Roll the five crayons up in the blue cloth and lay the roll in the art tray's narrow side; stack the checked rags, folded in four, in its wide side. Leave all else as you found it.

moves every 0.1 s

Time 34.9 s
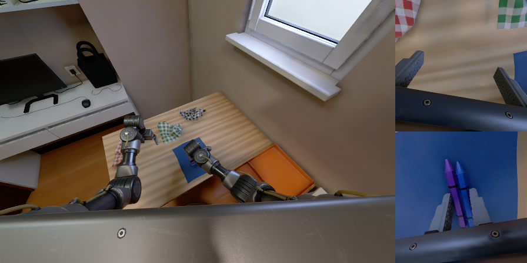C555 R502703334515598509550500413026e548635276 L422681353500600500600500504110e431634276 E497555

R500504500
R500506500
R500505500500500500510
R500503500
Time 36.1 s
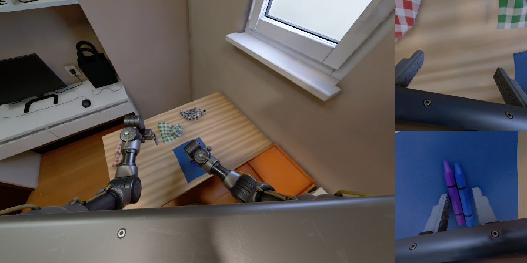C555 R503703334515598509550500413036e548635275 L422681353500600500600500504110e431634276 E497555

R504484499
R508486499
R513489498
R521492496
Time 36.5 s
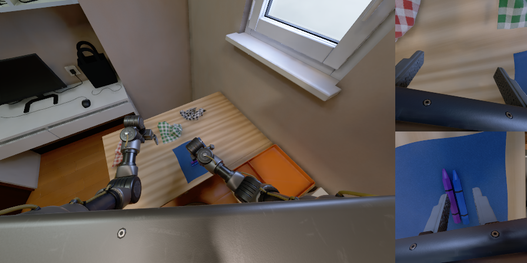C555 R507698333515598509550500413036e552636274 L422681353500600500600500504110e431634276 E497555

R528492494
R535493492
R538493489500500500503
R541494487
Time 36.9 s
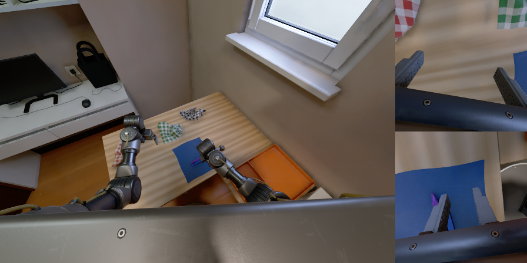C555 R521695330515598509550500413039e563639268 L422681353500600500600500504110e431634276 E497555

R542495486
R542496485e526505472
R540496483e523504471
R536498481e522503472
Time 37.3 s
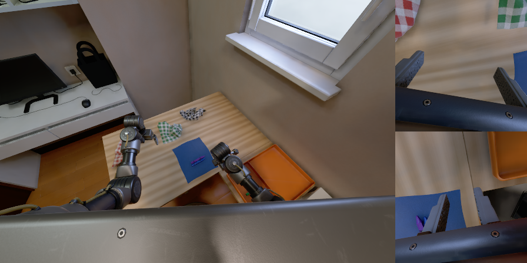C555 R537693323515598509550500413039e574641257 L422681353500600500600500504110e431634276 E497555

R532499479
R528500477
R526500475
R526500471
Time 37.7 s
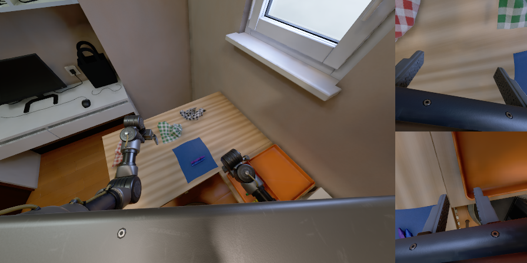C555 R549693314515598509550500413039e582641245 L422681353500600500600500504110e431634276 E497555

R527501468
R528501466
R527501466
R526502466
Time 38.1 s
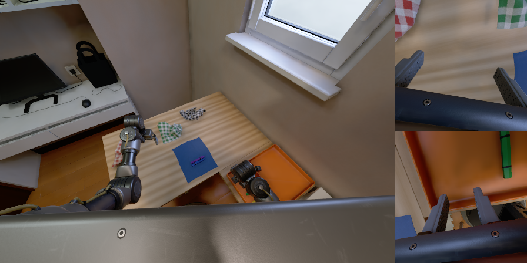C555 R558693302515598509550500413039e591639231 L422681353500600500600500504110e431634277 E497555

R524502468
R521502472
R519502475
R515503480
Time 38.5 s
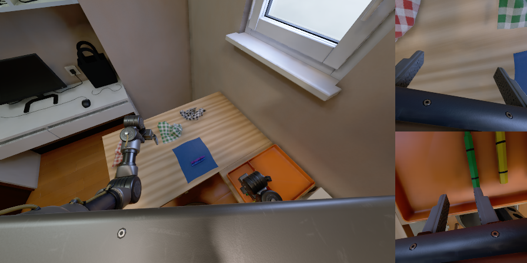C555 R568694289515598509550500413039e598634218 L422681353500600500600500504110e431634277 E497555

R511503485
R506505491
R504507494
R503510496
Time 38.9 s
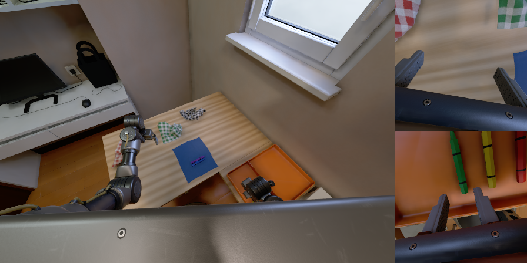C555 R571696285515598509550500413039e600632213 L422681353500600500600500504110e431634277 E497555

R502512497
R502511498
R501508499
R500504500
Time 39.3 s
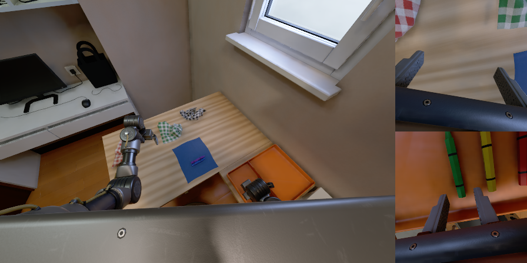C555 R571700284515598509550500413039e601631213 L422681353500600500600500504110e431634276 E497555

R500502500
hold
hold
hold
E493499
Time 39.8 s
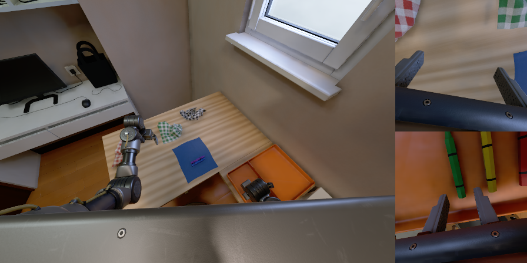C555 R571700284515598509550500413039e600631213 L422681353500600500600500505110e431634276 E497555

E473498
E443496
E410494
E382491
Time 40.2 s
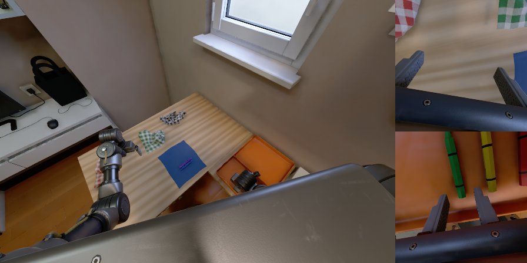C554 R556700300512598512570500429039e602632239 L394681329500600500595500530110e422634257 E482554

E361489
E350489
E351489
E363490
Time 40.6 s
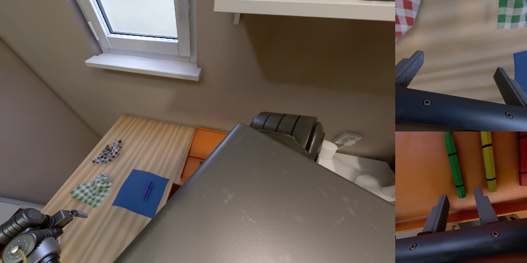C552 R512701319504598517597500477039e584632291 L360682258500600500565500576110e422635211 E451552

E386491
E416494
E451496
hold
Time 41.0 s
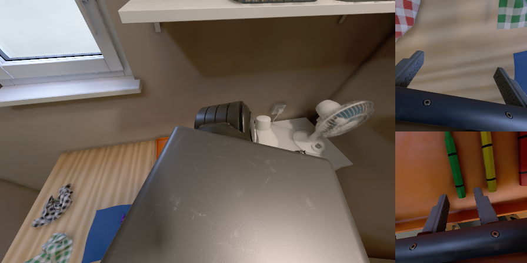C550 R475702315496598517598500520039e552633320 L362682196500600500528500596110e438635180 E426550

hold
hold
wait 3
E502501
E517502
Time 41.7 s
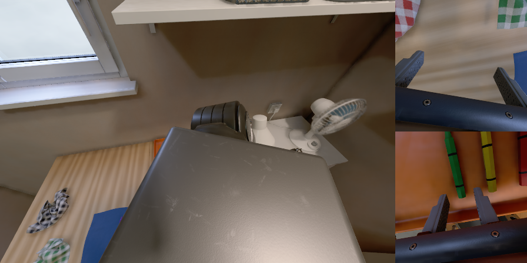C550 R474702315496598517598500521039e551633321 L363682194500600500526500596110e438635179 E425550

E543505
E576508
E608512
E633514
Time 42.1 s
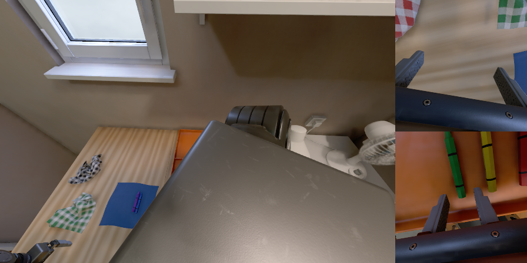C552 R503701320502598518599500488039e577632300 L358682242500600500557500582110e424635203 E444552

E649516
E654516
E648516
E631514
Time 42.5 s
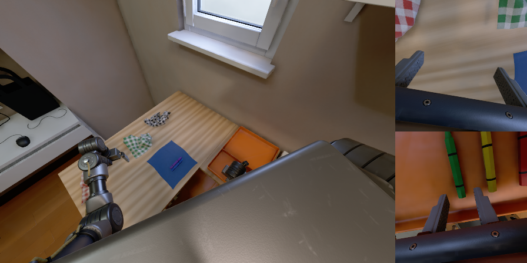C555 R550700305511598514576500436039e602631248 L386681319500600500592500538110e421634250 E477556

E605511
E572508
hold
hold
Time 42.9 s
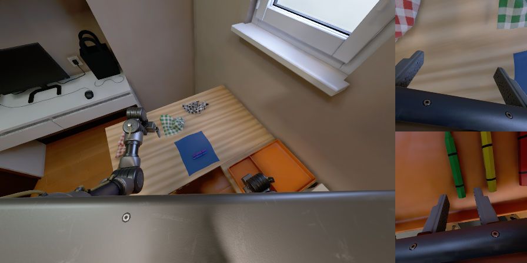C558 R573699282516598508547500412039e600631210 L427680357500600500600500501110e433633280 E499558

hold
hold
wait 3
R500501500499500501500
R500503500499500502497
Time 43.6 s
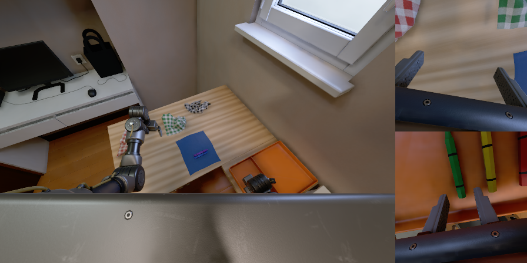C558 R573699282516598508546500411039e598631208 L428680358500600500600500500110e433633280 E500558

R500505500499500503500
R500507500499500503500
R501507500498500503497
R501507500498500503497
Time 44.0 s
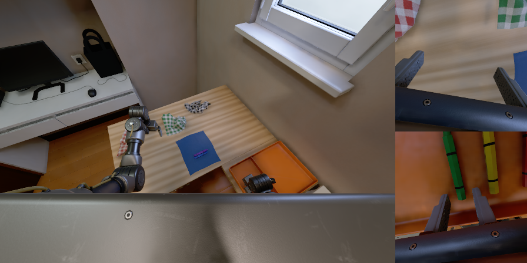C558 R573702282511599506546500411035e585633204 L428680358500600500600500500110e433633281 E500558

R501506500499500502497
R500505500499500502500
hold
hold
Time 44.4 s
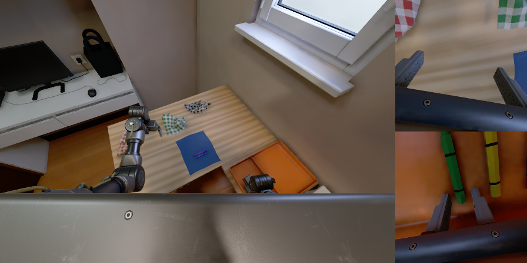C558 R574704282507600504546500411032e576635203 L428680358500600500600500500110e433633280 E500558

hold
R500500500500500500497
hold
R500500500500500500497
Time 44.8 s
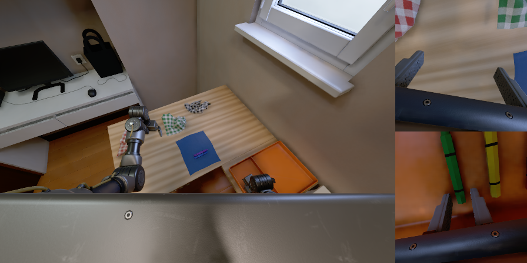C558 R574704282508600504546500411029e576634203 L428680358500600500600500500110e433633280 E500558

hold
R500499500500500500497
hold
R500500500500500500497
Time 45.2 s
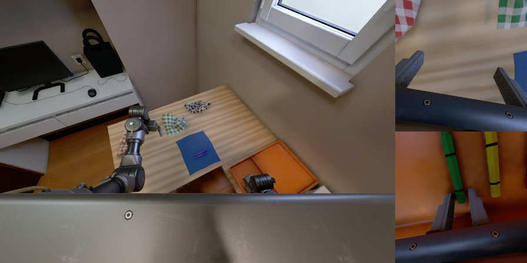C558 R574704282508600504546500411023e576635203 L428680358500600500600500500110e433633280 E500558

hold
R500500500500500500497
hold
R500500500500500500497
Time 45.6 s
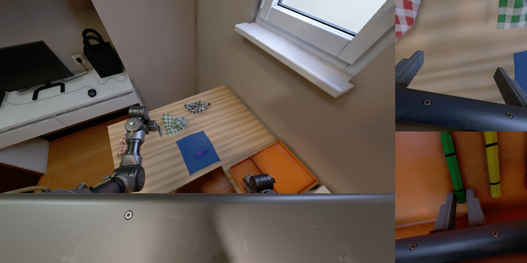C558 R574704282508600504546500411017e576635203 L428680358500600500600500500110e433633280 E500558

hold
R500500500500500500497
hold
R500500500500500500497
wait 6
R500497500
R500494500
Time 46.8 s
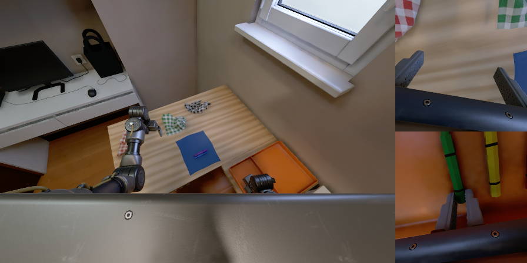C558 R574704282508600504546500411014e576635203 L428680358500600500600500500110e433633280 E500558

R500489501e494501502
R500485502e488502502
R501483502e484502502
R499484502e482502501
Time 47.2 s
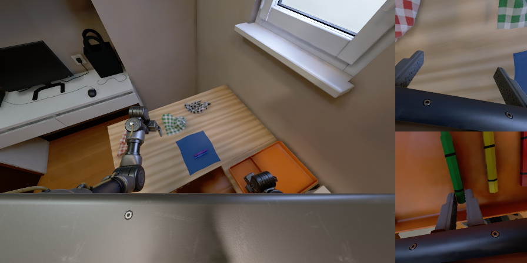C558 R574698282508600504546500411014e572635204 L428680358500600500600500500110e433633280 E500558

R498485503e486502503
R498489505e491503505
R496493509e498504509
R492495514e503505514
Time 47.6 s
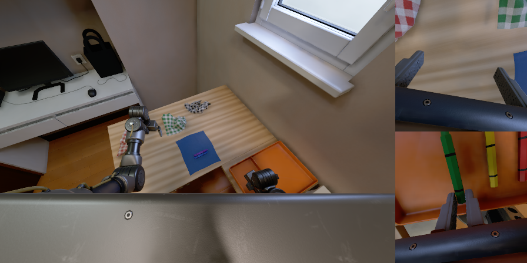C558 R573693285508600504546500411014e568636206 L428680358500600500600500500110e433633281 E500558

R486497521e506507522
R480498528e506509529
R475498534e504510537
R472498537e501509541
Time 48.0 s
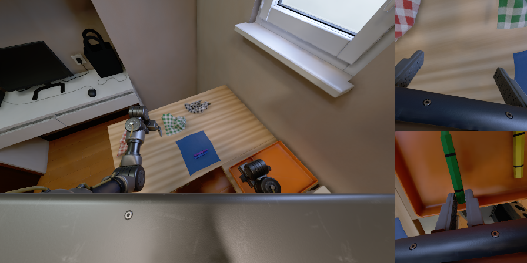C558 R565692295508600504546500411014e570639217 L428680358500600500600500500110e433633281 E500558

R470498539e498508544
R470498539e495506544
R470499536e493504542
R470499532e492502538
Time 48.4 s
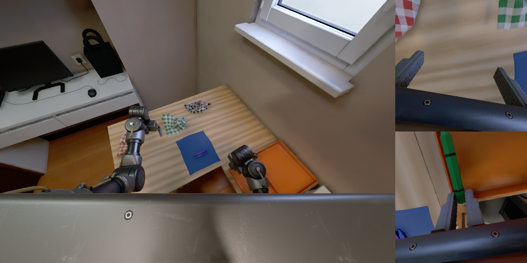C558 R553692311508600504546500411014e569642235 L428680358500600500600500500110e433633280 E500558

R470500528e492500535
R470501526e492499533
R466503524501500500500e491498533
R462504523
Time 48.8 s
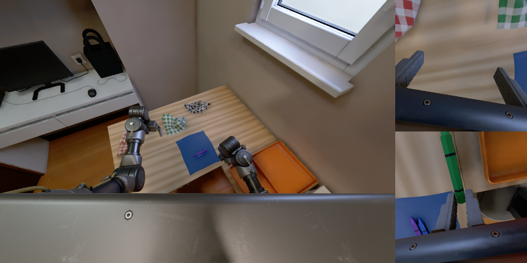C558 R540693322508600504546500411014e566642249 L428680358500600500600500500110e433633280 E500558

R459505522501500499500
R457505521
R457506519
R457506518
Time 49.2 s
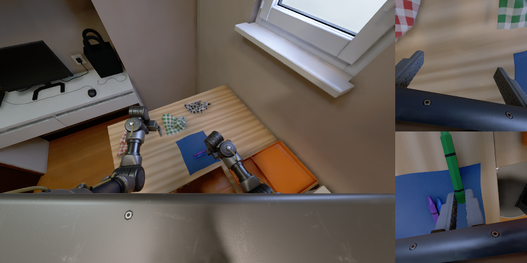C558 R523695330510599505546500411014e560639263 L428680358500600500600500500110e433633280 E500558

R459506516501500500500
R462506514
R468505511501500499500
R473504509
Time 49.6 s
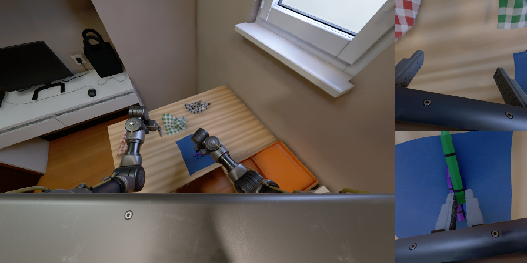C558 R510697336510599505545500411014e551634274 L428680358500600500600500500110e433633280 E500558

R481503506
R487502504
Re496496507
R498500501
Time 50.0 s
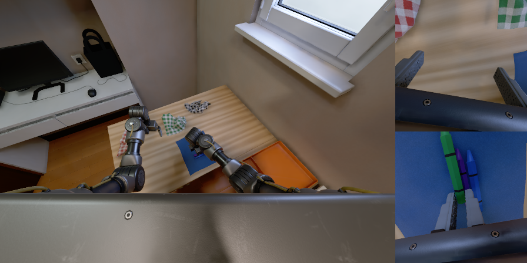C558 R502699338511599506546500411014e547632278 L428680358500600500600500500110e433633280 E500558

hold
hold
hold
hold
Re501498504
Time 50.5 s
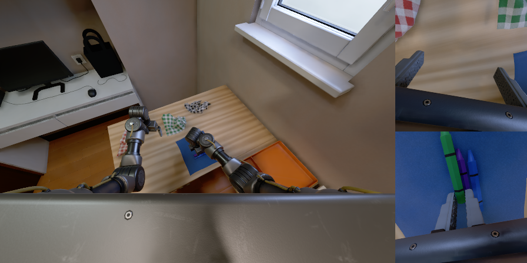C558 R502699338511599506546500411014e547632279 L428680358500600500600500500110e433633280 E500558

Re501497508
Re501495511
Re501495511
Re500494512
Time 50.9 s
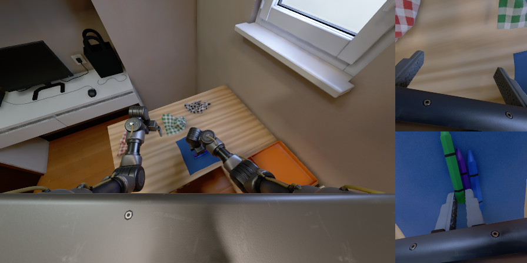C558 R502699338511599506546500411014e548630283 L428680358500600500600500500110e433633280 E500558

hold
hold
hold
Re499497504
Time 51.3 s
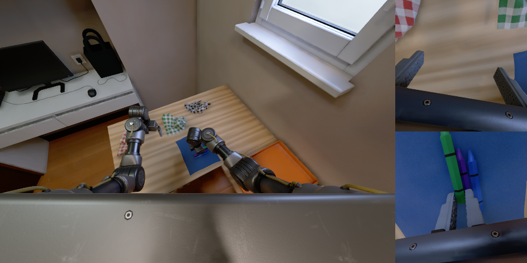C558 R502698338511599506546500411014e548629284 L428680358500600500600500500110e433633280 E500558

Re500495508
Re500493512
Re500492513
R499500500e499492512
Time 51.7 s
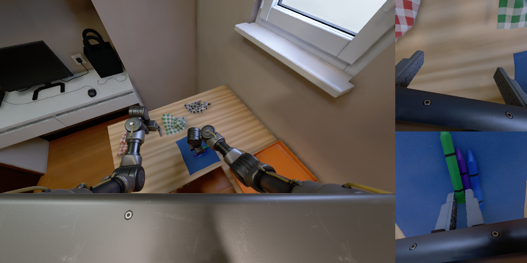C558 R502699338511599506546500411014e548626289 L428680358500600500600500500110e433633280 E500558

R496500499e497496506
R493501497e494499501
R488502496
R484503495
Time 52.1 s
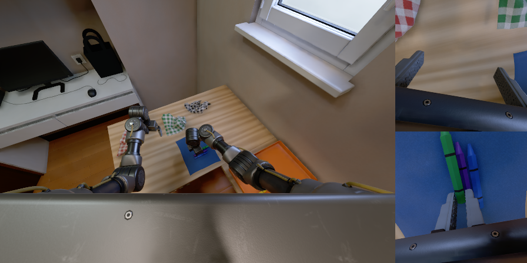C558 R499699337511599506546500411014e547625290 L428680358500600500600500500110e433633280 E500558

R482503495
R483503495
R486504496
R490504496
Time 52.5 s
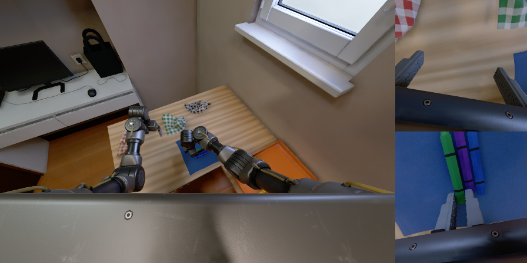C558 R493701336511599506546500411014e542624290 L428680358500600500600500500110e433633280 E500558

R493505497
R496506498e496495504
R498506498e497494506
R499506498e498495505
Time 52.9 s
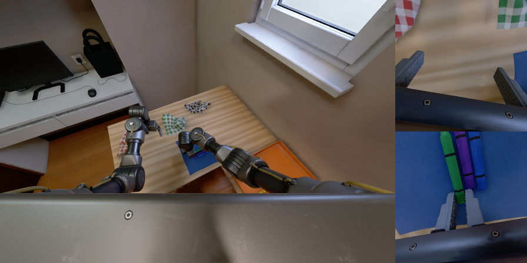C558 R491703335511599506546500411014e540622292 L428680358500600500600500500110e433633280 E500558

R499505499
R499503499
hold
hold
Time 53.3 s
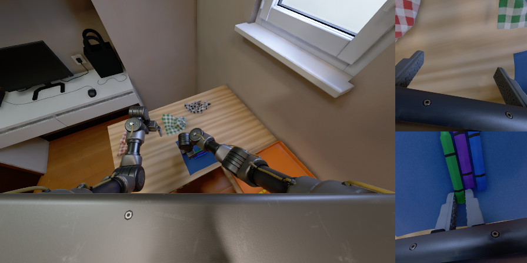C558 R490705334511599506546500411014e540621292 L428680358500600500600500500110e433633280 E500558

hold
hold
R501501500500500500505
hold
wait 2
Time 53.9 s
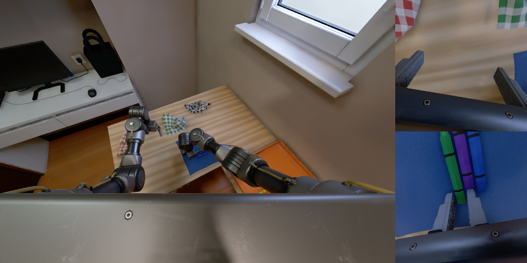C558 R490705334511599506546500411019e540622292 L428680358500600500600500500110e433633280 E500558

hold
hold
hold
R500497500
R500494500
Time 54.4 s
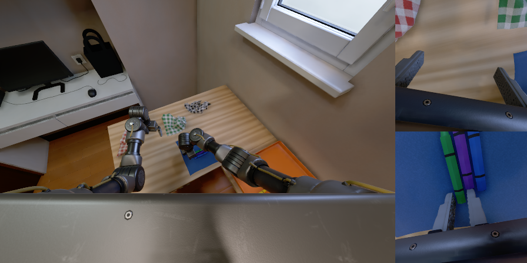C558 R490705334511599506546500411019e540622292 L428680358500600500600500500110e433633280 E500558

R500490500
R501488500
R501487500
R502488500500500500505e501500501
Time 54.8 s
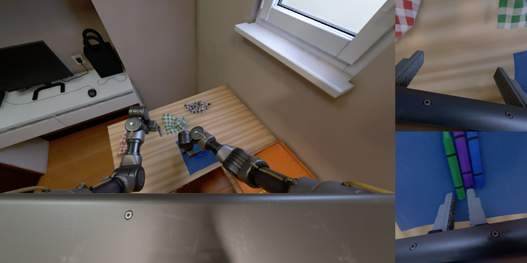C558 R491701334511599506546500411019e541623291 L428680358500600500600500500110e433633280 E500558

R505490499e503502499
R510491499499500500509e506507493
R518493497e511514484
R524493495499500501504e514518478
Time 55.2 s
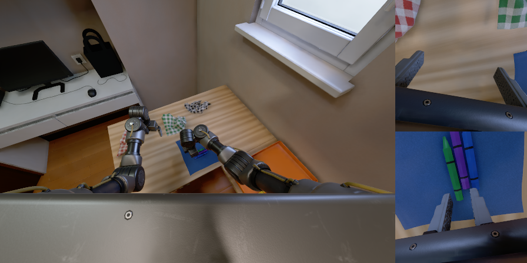C558 R495696334510599505546500411028e543625288 L428680357500600500600500500110e433633280 E500558

R532493494e516520471
R538493493500500501505e516521465
R543494491e515521461
R545495489500500501504e512518461
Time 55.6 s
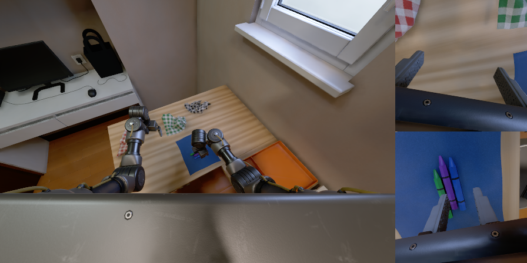C558 R509693331508600505546500411037e549634275 L428680358500600500600500500110e433633280 E500558

R547495488499500501500e508514463
R547495488499500500504e503511466
R545496487499500500500e500508469
R544497486499500500504e499507471
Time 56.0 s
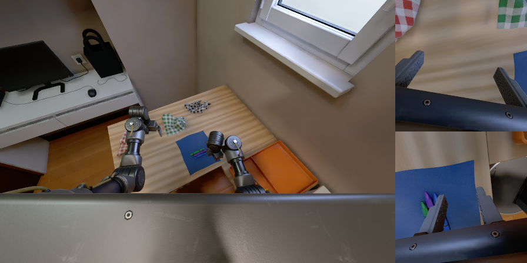C558 R525691327507600504545500411045e551639261 L428680358500600500600500500110e433633281 E500558

R541498485e501505472
R538499484500500500504e502505473
R534499483e501503476
R532500483500500500503
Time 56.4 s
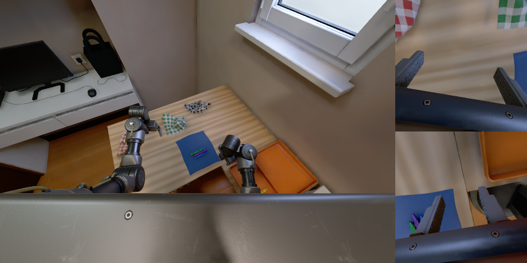C558 R543690320506600503545500411053e551641250 L428680358500600500600500500110e433633280 E500558

R531500482
R531501481500500500503
R532501480e502501477
R531501479500500499504e503501477
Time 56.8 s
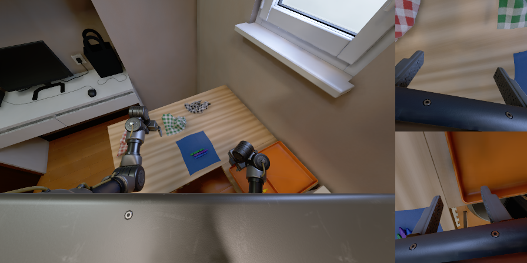C558 R556691312506600503546500411059e551641241 L428680358500600500600500500110e433633280 E500558

R530500478e503500477
R530501477500500500503e503499476
R529501476e501498477
R527502475500500500503e500498477
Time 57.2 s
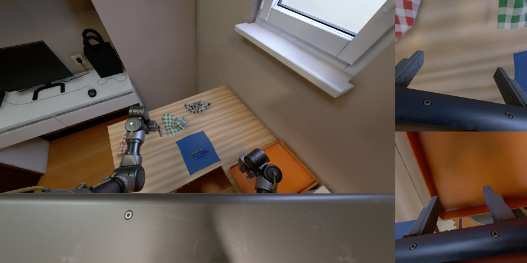C558 R568691303506600503546500411066e551641232 L428680358500600500600500500110e433633280 E500558

R524502474e501498475
R523502474500500499500e503497472
R522502471e504496470
R523504467501500498503e507494466
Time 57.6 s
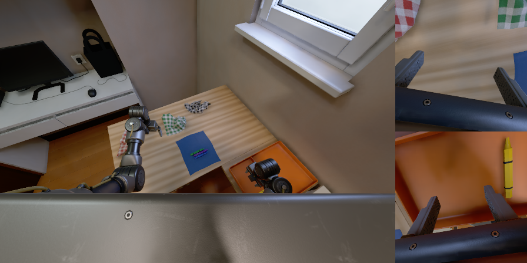C558 R578692292506600503546500411069e551639221 L428680358500600500600500500110e433633280 E500558

R523507464501500497500e508492463
R524508464501500497500e510491464
R523509465501500497500e513490465
R520509468502500497503e519488466
